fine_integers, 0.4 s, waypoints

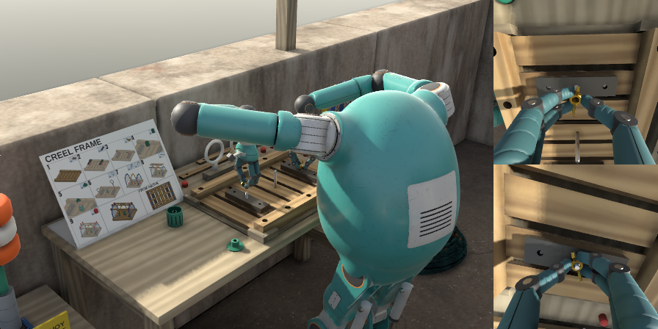R 425 -41 54, 0 0 -100, 86 52 0, 7, tips 0 -13 145, 12 9 146, -12 12 146. L 349 241 93, -1 0 -100, 98 19 -1, 8, tips 0 15 145, 12 -10 147, -12 -9 146. Base. Camera -1040 1063 955, 77 -46 -44, -51 -86 0
42548,-4141,5428,15458,27325,65,680,0,-1343,14499,1152,871,14613,-1151,1222,14588,34937,24095,9343,-19905,-24232,82,773,0,1525,14505,1152,-981,14657,-1152,-936,14632,0,0,0

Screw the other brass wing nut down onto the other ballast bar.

42490,-4234,5318,15428,27361,29,0,0,75,13881,1152,-231,14141,-1152,-113,14042,34970,24102,7095,-19963,-24299,62,0,0,9,13851,1151,221,14156,-1151,232,14138,5,0,0
